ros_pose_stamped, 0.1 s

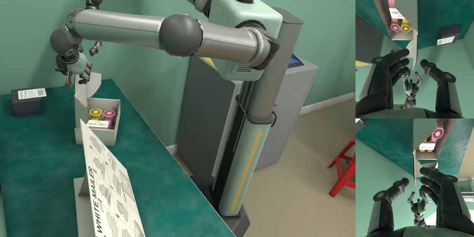R 638 -134 1121, 11 63 -77, -99 7 -8, 24, tips 0 -22 145, 23 20 147, 0 20 147, -23 20 147. L 655 95 1123, 2 -65 -76, 99 -8 9, 24, tips 0 21 145, 23 -20 147, 0 -20 147, -23 -20 146. Base. Camera 498 1056 1622, -19 -80 -57, -98 15 12
right_pose: {position: {x: 0.6382, y: -0.1340, z: 1.1208}, orientation: {x: -0.650, y: 0.680, z: 0.200, w: 0.273}}
right_gripper: {position: 0.0244}
right_thumb: {thumb_x: 0.0000, thumb_y: -0.0220, thumb_z: 0.1448}
right_index: {index_x: 0.0230, index_y: 0.0197, index_z: 0.1466}
right_middle: {middle_x: 0.0000, middle_y: 0.0201, middle_z: 0.1467}
right_ring: {ring_x: -0.0230, ring_y: 0.0201, ring_z: 0.1468}
left_pose: {position: {x: 0.6552, y: 0.0954, z: 1.1230}, orientation: {x: 0.700, y: 0.625, z: -0.222, w: 0.264}}
left_gripper: {position: 0.0236}
left_thumb: {thumb_x: 0.0000, thumb_y: 0.0214, thumb_z: 0.1448}
left_index: {index_x: 0.0230, index_y: -0.0203, index_z: 0.1466}
left_middle: {middle_x: 0.0000, middle_y: -0.0199, middle_z: 0.1468}
left_ring: {ring_x: -0.0230, ring_y: -0.0200, ring_z: 0.1464}
base: {forward: 0.0000, left: 0.0000, turn_left: 0.000}

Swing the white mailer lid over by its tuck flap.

right_pose: {position: {x: 0.6411, y: -0.1255, z: 1.1100}, orientation: {x: -0.650, y: 0.680, z: 0.200, w: 0.273}}
right_gripper: {position: 0.0222}
right_thumb: {thumb_x: 0.0000, thumb_y: -0.0201, thumb_z: 0.1448}
right_index: {index_x: 0.0230, index_y: 0.0178, index_z: 0.1466}
right_middle: {middle_x: 0.0000, middle_y: 0.0181, middle_z: 0.1467}
right_ring: {ring_x: -0.0230, ring_y: 0.0181, ring_z: 0.1468}
left_pose: {position: {x: 0.6561, y: 0.0866, z: 1.1123}, orientation: {x: 0.700, y: 0.626, z: -0.223, w: 0.264}}
left_gripper: {position: 0.0214}
left_thumb: {thumb_x: 0.0000, thumb_y: 0.0194, thumb_z: 0.1448}
left_index: {index_x: 0.0230, index_y: -0.0183, index_z: 0.1466}
left_middle: {middle_x: 0.0000, middle_y: -0.0179, middle_z: 0.1468}
left_ring: {ring_x: -0.0230, ring_y: -0.0180, ring_z: 0.1464}
base: {forward: 0.0000, left: 0.0001, turn_left: 0.000}
